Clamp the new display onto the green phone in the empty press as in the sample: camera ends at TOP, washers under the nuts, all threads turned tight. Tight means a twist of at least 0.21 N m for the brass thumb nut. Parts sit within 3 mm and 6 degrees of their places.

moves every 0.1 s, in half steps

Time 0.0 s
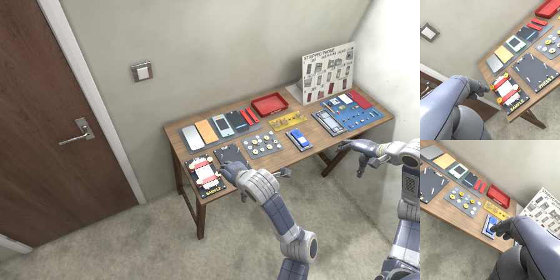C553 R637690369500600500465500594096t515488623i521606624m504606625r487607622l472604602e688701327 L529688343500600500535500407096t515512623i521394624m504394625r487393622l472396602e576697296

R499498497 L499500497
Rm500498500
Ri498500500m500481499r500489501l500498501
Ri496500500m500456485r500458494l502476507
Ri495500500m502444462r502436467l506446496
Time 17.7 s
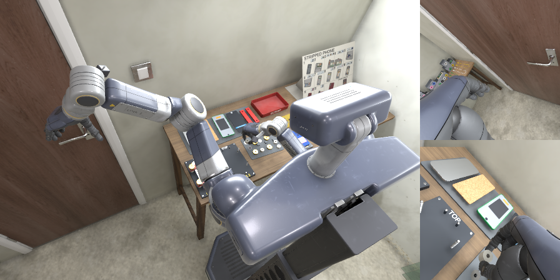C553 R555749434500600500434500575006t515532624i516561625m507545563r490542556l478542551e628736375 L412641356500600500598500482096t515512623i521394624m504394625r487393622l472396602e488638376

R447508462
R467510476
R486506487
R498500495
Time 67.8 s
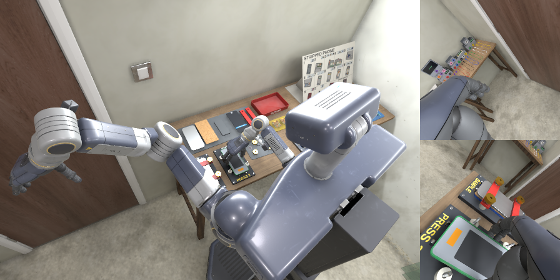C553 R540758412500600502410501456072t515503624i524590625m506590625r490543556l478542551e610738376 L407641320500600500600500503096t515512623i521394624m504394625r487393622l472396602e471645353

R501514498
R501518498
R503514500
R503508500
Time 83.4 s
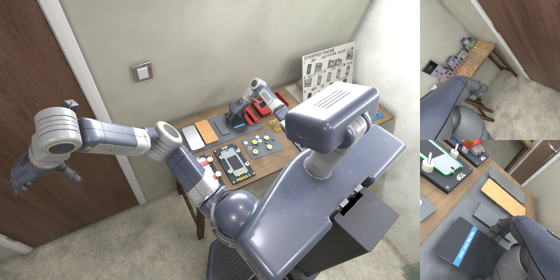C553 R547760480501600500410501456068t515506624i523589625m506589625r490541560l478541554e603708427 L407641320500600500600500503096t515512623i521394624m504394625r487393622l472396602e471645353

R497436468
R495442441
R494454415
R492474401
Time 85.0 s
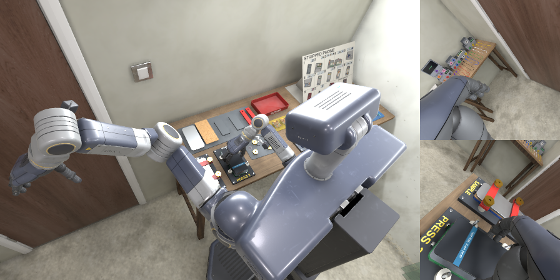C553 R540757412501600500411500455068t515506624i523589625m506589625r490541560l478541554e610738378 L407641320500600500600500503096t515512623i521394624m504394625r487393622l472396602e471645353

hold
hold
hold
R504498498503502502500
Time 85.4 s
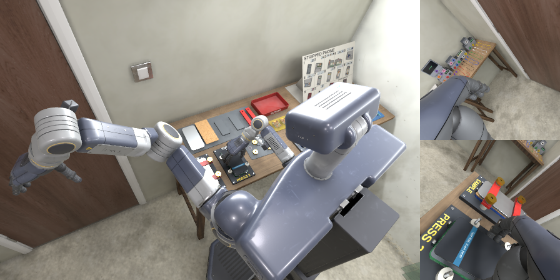C553 R540758412500600500411500455068t515506624i523589625m506589625r490541560l478541554e610738377 L407641320500600500600500503096t515512623i521394624m504394625r487393622l472396602e471645353

R504500498506502505500
R504504498
R501506498
R501508498
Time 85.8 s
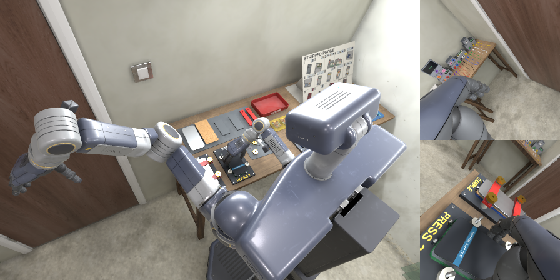C553 R540759412498600503410500456068t515506624i523589625m506589625r490541560l478541554e610738374 L407641320500600500600500503096t515512623i521394624m504394625r487393622l472396602e471645353

R503506500
R503504500
R503504500
hold
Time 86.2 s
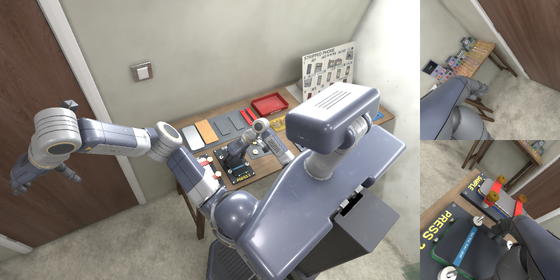C553 R540760412498600503410500456068t515505624i523589625m506589625r490541560l478541554e610738373 L407641320500600500600500503096t515512623i521394624m504394625r487393622l472396602e471645353

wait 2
R501502498t500505500i501498500m500498500r500501499l500500499
Rt500502500i500499500m500499500r500500499l500500499
Rt500499500i500501500m500501500r500499500l500500501
Rt500498500i499502500m500502500r500499501l500500501
Rt500497500i500504500m500504500
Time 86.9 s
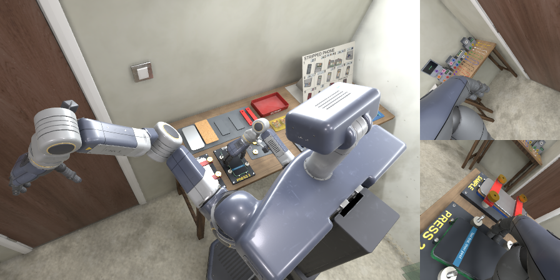C553 R540760412499600503410500456071t515504624i523590625m506590625r490540560l478541554e610738373 L407641320500600500600500503096t515512623i521394624m504394625r487393622l472396602e471645353

Rt500496500i500505500m500505500
Rt500495500r500500502l500500502
Rt500497500m500502500
R503498500t500497500i500502500m500502500r500499503
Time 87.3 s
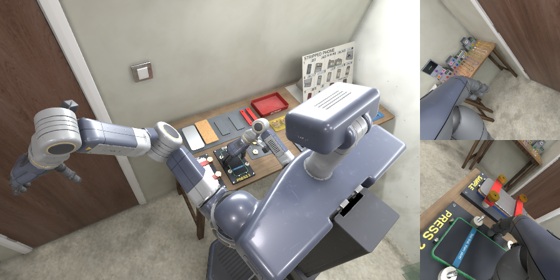C553 R540761412498600503410500456081t515499624i523595625m506594625r490540562l478541556e610738373 L407641320500600500600500503096t515512623i521394624m504394625r487393622l472396602e471645353

R503494500r500500502l500500502
R503488500r500500502
R502476501r500500502
R498462506r500500503l501498502
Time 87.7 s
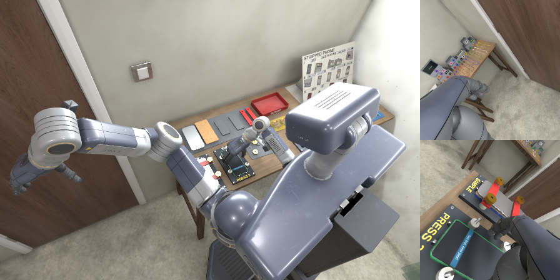C553 R540757412498600503410500456083t515497624i524596625m506596625r490540564l478541558e610738375 L407641320500600500600500503096t515512623i521394624m504394625r487393622l472396602e471645353

R485452523r500500502
R472450544
R458468561
R451488574497500500500
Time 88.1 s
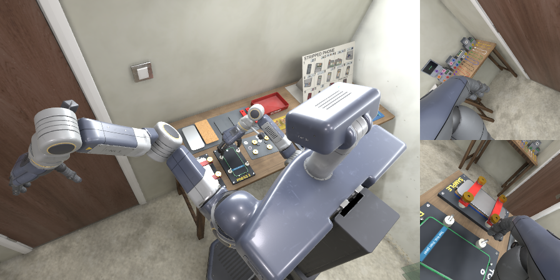C553 R533749423499600502410500456083t515497624i524596625m506596625r490540566l479539560e609734393 L407641320500600500600500503096t515512623i521394624m504394625r487393622l472396602e471645353

R449498577
R449498577
R449498577500502500500e467452573
R449500577
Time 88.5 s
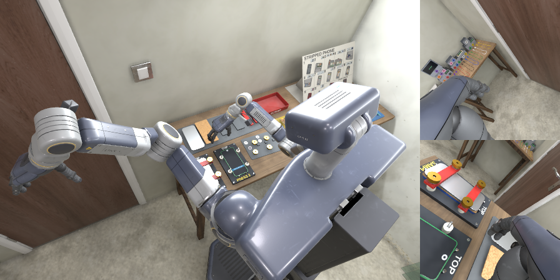C553 R521748441500600501410500456083t515497624i524596625m506596625r490540566l479539560e602724411 L407641320500600500600500503096t515512623i521394624m504394625r487393622l472396602e471645353

R449504577
R449506577500500500500
R453514572
R460524563
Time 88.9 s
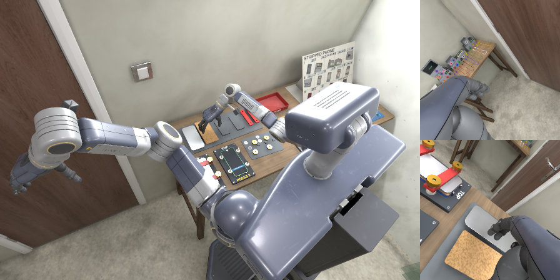C553 R509750457500600500410500456083t515497624i524596625m506596625r490540566l479539560e590712422 L407641320500600500600500503096t515512623i521394624m504394625r487393622l472396602e471645353

R474532541
R490532520
R500522507
hold
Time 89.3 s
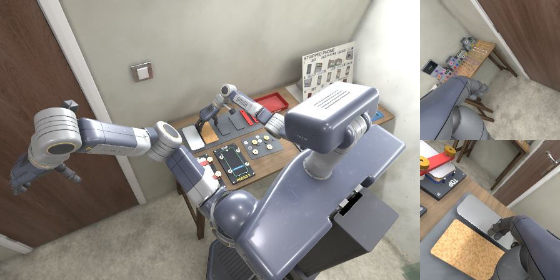C553 R506756462500600500410500456083t515497624i524596625m506596625r490540566l479539560e584707424 L407641320500600500600500503096t515512623i521394624m504394625r487393622l472396602e471645353

R504500498500500500500
hold
hold
R504506498
R504514498
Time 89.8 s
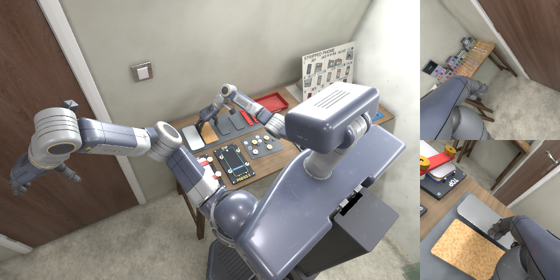C553 R506756462500600500410500456083t515497624i524596625m506596625r490540566l479539560e584707424 L407641320500600500600500503096t515512623i521394624m504394625r487393622l472396602e471645353

R504518498
R504516498
R501512498
hold
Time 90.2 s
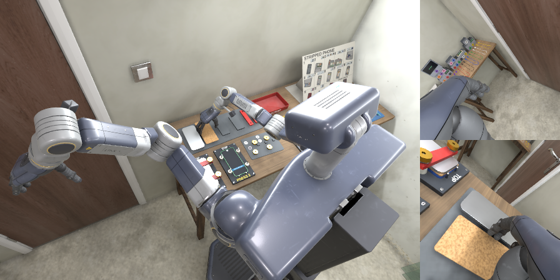C553 R507760462500600500410500456083t515497624i524596625m506596625r490540566l479539560e584708424 L407641320500600500600500503096t515512623i521394624m504394625r487393622l472396602e471645353

hold
hold
R500498497
R496500495
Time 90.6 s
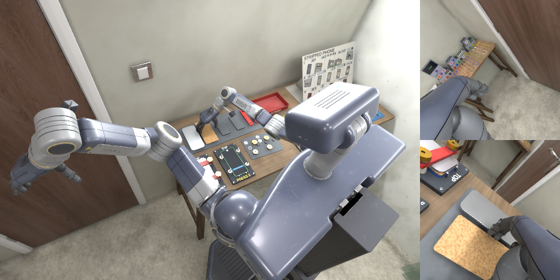C553 R506760462500600500410500456083t515497624i524596625m506596625r490540566l479539560e584708424 L407641320500600500600500503096t515512623i521394624m504394625r487393622l472396602e471645353

R493498492
R492498494m500501500
R492498494
R493500492
